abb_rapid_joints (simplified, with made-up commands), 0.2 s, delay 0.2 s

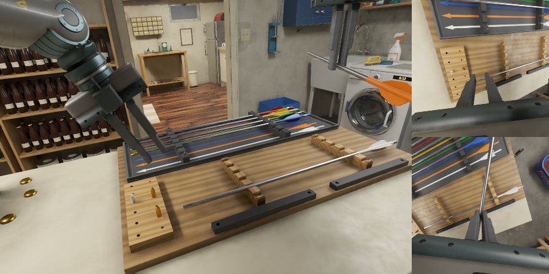R joints 132 64 -110 108 -67 102 88, 500 -411 284, -1 0 -100, -70 -71 0, 8. L joints 112 23 -114 91 -51 59 41, 618 5 157, -10 -40 -91, -19 -89 41, 24. Torso joints 712. Base. Camera 202 128 373, 78 -47 -42, -54 -84 -7
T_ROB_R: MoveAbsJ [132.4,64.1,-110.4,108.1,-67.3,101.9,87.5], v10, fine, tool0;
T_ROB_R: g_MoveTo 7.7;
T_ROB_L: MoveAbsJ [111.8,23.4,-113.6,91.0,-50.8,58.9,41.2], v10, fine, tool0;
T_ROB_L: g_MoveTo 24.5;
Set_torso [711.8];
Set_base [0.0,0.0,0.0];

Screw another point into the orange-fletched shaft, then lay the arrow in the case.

T_ROB_R: MoveAbsJ [129.2,64.1,-105.8,108.6,-68.0,103.0,45.0], v100, fine, tool0;
T_ROB_R: g_MoveTo 0.0;
T_ROB_L: MoveAbsJ [113.7,9.2,-126.4,87.9,-61.8,61.2,51.7], v300, fine, tool0;
Set_base [0.2,-0.1,0.0];
